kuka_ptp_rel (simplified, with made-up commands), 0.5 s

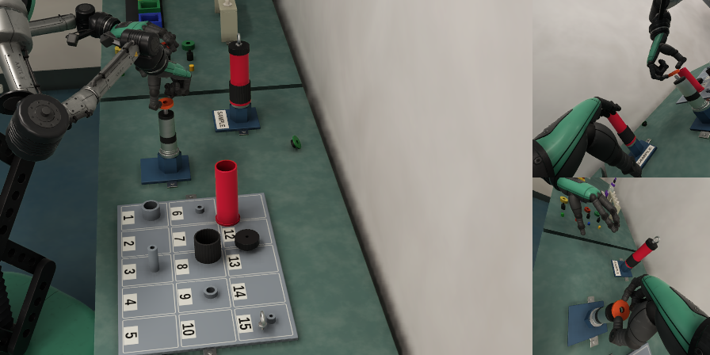R joints -46 45 37 135 53 -63 8, 310 -376 171, -6 2 -100, 100 6 -6, 17, tips 17 23 107, 17 67 108, 6 44 67, -10 41 60, -22 40 55. L joints 30 -7 -31 62 89 -52 -85, 477 -207 159, 10 -71 -70, -9 70 -71, 96, tips 15 12 123, 21 -106 124, 4 -106 125, -12 -107 122, -28 -104 102. Torso joints 342. Base. Camera -990 -1535 1184, 68 46 -58, 56 -83 0

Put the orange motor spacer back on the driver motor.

R: PTP_REL {A1 0.53, A2 1.06, A3 -0.35, A4 -0.57, A5 0.97, A6 -1.37, A7 0.58}
R: GRIP(14.7)
L: PTP_REL {A1 -0.02, A2 0.02, A3 -0.01, A4 0.05, A5 -0.01, A6 0.01, A7 0.02}
